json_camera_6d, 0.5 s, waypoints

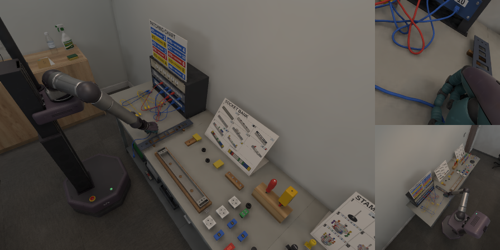R -257 51 1438, -12 60 79, 81 -40 43, 0, tips 18 36 106, 19 51 108, 7 44 68, -10 41 61, -21 40 55. Base. Camera 1842, 2 -71 -70
{"arm": {"position": [-0.257, 0.051, 1.438], "rotation": [-0.577, -0.693, 0.433, 0.808, -0.403, 0.430], "gripper": 0.000, "thumb": [0.018, 0.036, 0.106], "index": [0.019, 0.051, 0.108], "middle": [0.007, 0.044, 0.068], "ring": [-0.010, 0.041, 0.061], "little": [-0.021, 0.040, 0.055]}, "base": [0.000, 0.000, 0.000]}

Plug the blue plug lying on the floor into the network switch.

{"arm": {"position": [-0.257, 0.051, 1.438], "rotation": [-0.578, -0.697, 0.424, 0.805, -0.403, 0.435], "gripper": 0.014, "thumb": [0.018, 0.026, 0.107], "index": [0.017, 0.067, 0.108], "middle": [0.006, 0.044, 0.073], "ring": [-0.010, 0.041, 0.065], "little": [-0.021, 0.040, 0.059]}, "base": [0.000, 0.000, 0.000]}
